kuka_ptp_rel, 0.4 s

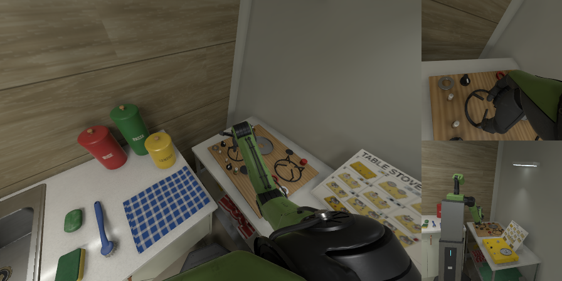R joints 21 18 97 -91 33, 554 -309 978, -8 6 -99, 81 -58 -10, 36, tips 15 21 124, 24 71 126, 7 72 126, -10 40 66. Torso joints 828. Base. Head -18 48. Camera 125 -24 1581, 64 -21 -74, -31 -95 0

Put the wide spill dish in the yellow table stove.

PTP_REL {A1 4.59, A2 6.33, A3 -4.90, A4 -2.98, A5 10.07}
GRIP(19.7)
SET_thumb({thumb_x 0.1, thumb_y -1.1, thumb_z -0.9})
SET_index({index_x 0.0, index_y -2.0, index_z -0.9})
SET_middle({middle_x 0.0, middle_y -1.8, middle_z -0.9})
